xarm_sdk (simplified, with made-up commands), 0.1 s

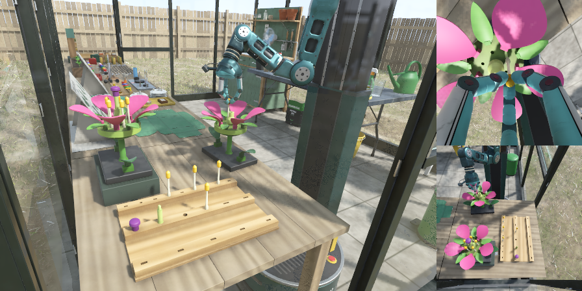R 327 -177 241, -8 -2 -100, -97 -23 8, 6, tips 0 -11 152, 11 6 151, -10 6 152. Base. Camera 951 647 509, -53 -74 -41, -83 56 4
arm.set_servo_cartesian([326.8, -177.4, 240.9, 175.4, 0.1, -76.8])
arm.set_gripper_position(36)
arm.move_thumb(0.0, -10.6, 151.5)
arm.move_index(10.8, 6.2, 151.5)
arm.move_middle(-9.7, 5.6, 151.6)
base.move(0.0, 0.0, 0.0)

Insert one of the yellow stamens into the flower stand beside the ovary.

arm.set_servo_cartesian([326.2, -177.2, 238.6, 175.3, 0.2, -76.8])
arm.set_gripper_position(63)
arm.move_thumb(0.0, 8.5, 140.4)
arm.move_index(-15.2, -8.8, 131.5)
arm.move_middle(16.3, -7.9, 132.7)
